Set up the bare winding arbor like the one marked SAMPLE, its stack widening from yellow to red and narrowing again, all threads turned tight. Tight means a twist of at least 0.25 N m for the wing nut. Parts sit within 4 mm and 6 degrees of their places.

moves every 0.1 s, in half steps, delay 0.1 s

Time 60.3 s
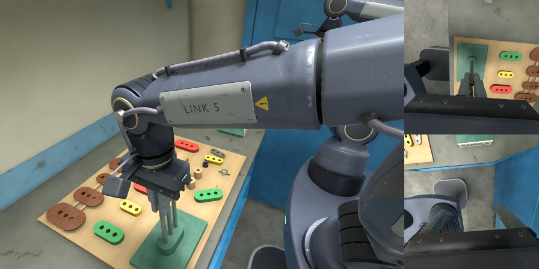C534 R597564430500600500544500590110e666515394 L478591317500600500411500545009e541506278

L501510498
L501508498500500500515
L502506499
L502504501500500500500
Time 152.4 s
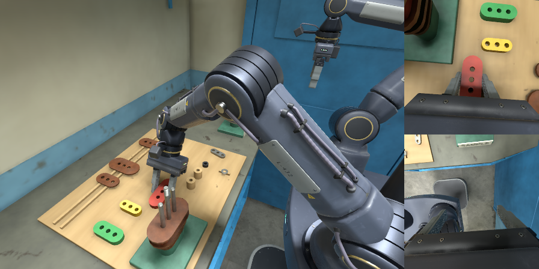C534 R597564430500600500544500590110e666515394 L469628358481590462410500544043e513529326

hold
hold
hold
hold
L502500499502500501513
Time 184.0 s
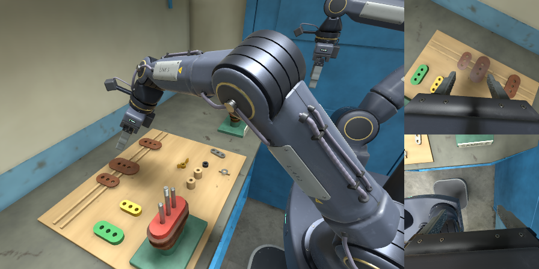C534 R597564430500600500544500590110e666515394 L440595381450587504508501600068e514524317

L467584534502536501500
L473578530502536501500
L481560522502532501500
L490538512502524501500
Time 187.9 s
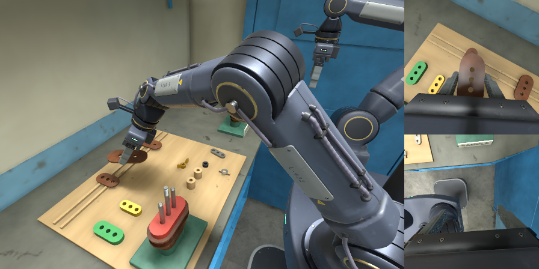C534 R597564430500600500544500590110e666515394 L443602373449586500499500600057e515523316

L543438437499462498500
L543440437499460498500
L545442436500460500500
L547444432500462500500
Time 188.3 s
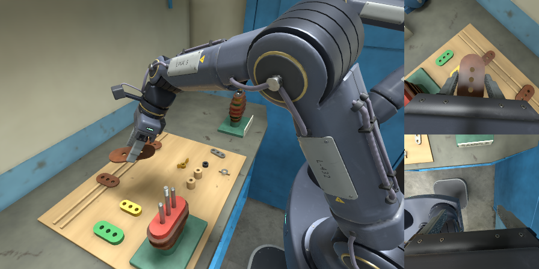C534 R597564430500600500544500590110e666515394 L453589360452587486471500596057e524514310

L549446431498462499500
L550448427498460499500
L550456427499460498500
L553462424501460498500
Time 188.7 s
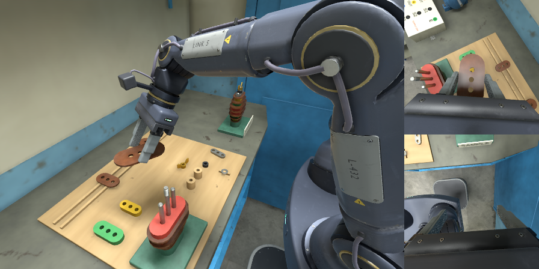C534 R597564430500600500544500590110e666515394 L463578346457586473445499584057e533508303

L556472420500460500500
L556482420498462499500
L553498426499462498500
L545512436501462498500
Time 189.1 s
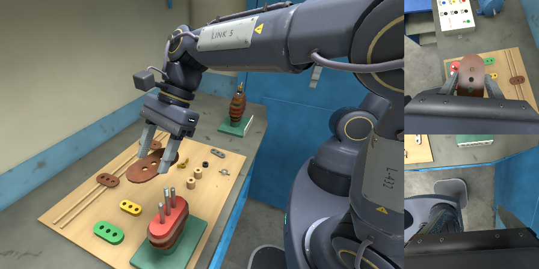C534 R597564430500600500544500590110e666515394 L474573330467586462424499565057e541504294

L532518453500466500500
L519516470498472499500
L510508486498482499500
L503502497
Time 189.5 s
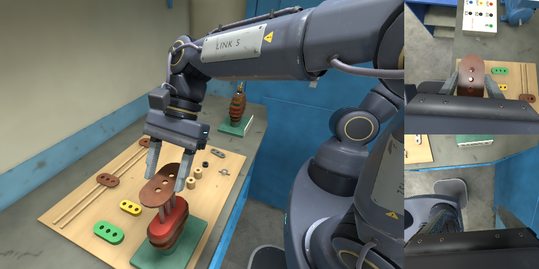C534 R597564430500600500544500590110e666515394 L480576321477586455411500546057e543503290

hold
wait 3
L502502499
L502506499
L501510498
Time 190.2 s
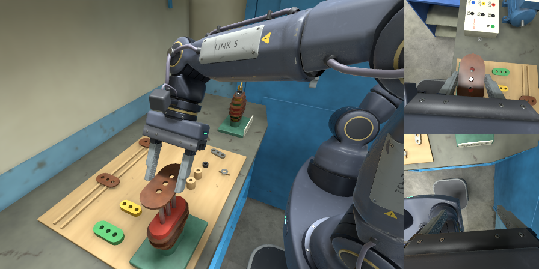C534 R597564430500600500544500590110e666515394 L480577321477586455411500545057e543504291

L500512500
hold
L502502499
hold
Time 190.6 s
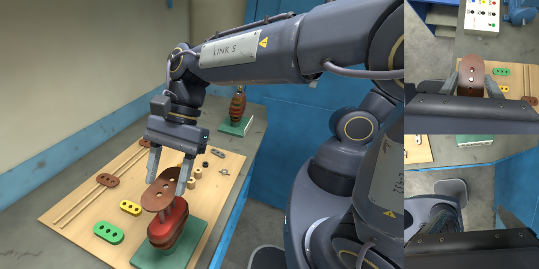C534 R597564430500600500544500590110e666515394 L480579321477586455411500545057e542504291

hold
L500512500
L500524500
L501532498501500498500
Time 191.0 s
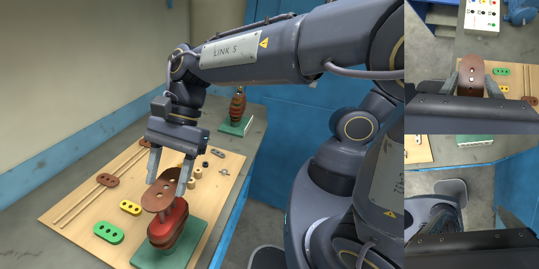C534 R597564430500600500544500590110e666515394 L480580321477586455411500545057e542504291

L501536498
L502558499
L502576499
L502562499
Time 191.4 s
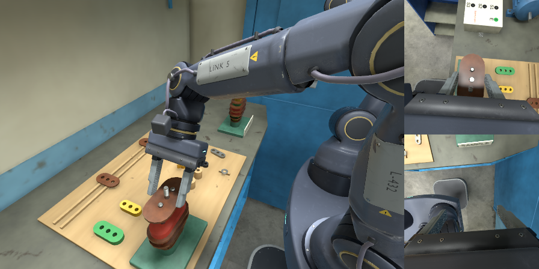C534 R597564430500600500544500590110e666515394 L480589321478587455411500545057e539505294

L500534500502500501514
L500514500
L502506499
hold
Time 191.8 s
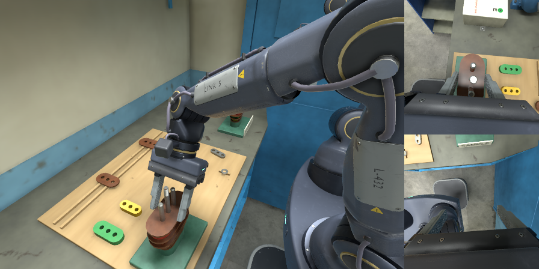C534 R597564430500600500544500590110e666515394 L480599321478587455410500545057e536506297

hold
hold
hold
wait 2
L501484498500506500500
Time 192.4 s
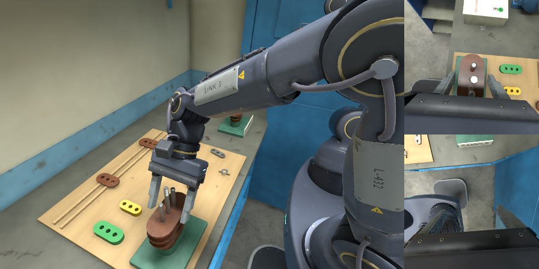C534 R597564430500600500544500590110e666515394 L480599321478587456411500545071e536506297

L501466498499512502500
L498446499499522502500
L494430500500532500494
L483422501500538500500
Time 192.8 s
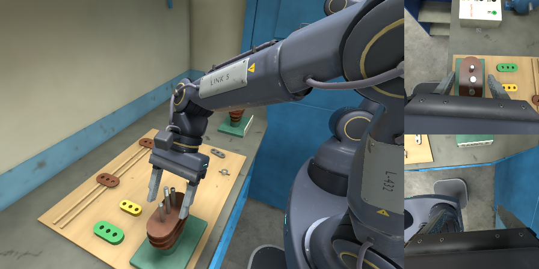C534 R597564430500600500544500590110e666515394 L480592321474587458415500552071e540505293

L474426505500538500489
L460436509500538500500
L447450512500538500495
L434474512500538500500
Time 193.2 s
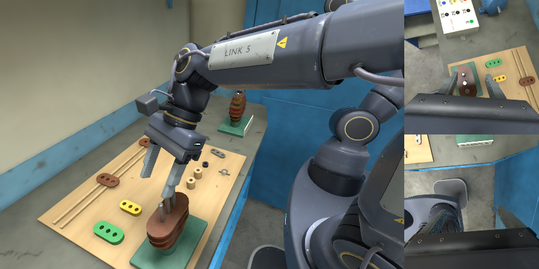C534 R597564430500600500544500590110e666515394 L474577322463587467433500574060e545503286

L427500514500538500494
L429524515499538502500
L435540515499538502500
L444554513499538502500
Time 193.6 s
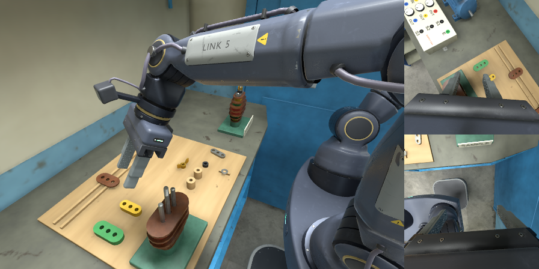C534 R597564430500600500544500590110e666515394 L459576326455587478456500590049e541504287

L449560512502538501500
L455566510502538501500
L460568507500538500500
L467570507500538500500
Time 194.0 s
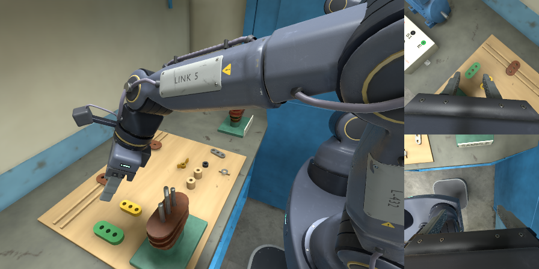C534 R597564430500600500544500590110e666515394 L448588328451587492483500599049e534507289

L469572508502538501500
L471576506502540501500
L476574505501538502500
L477574506501538502500
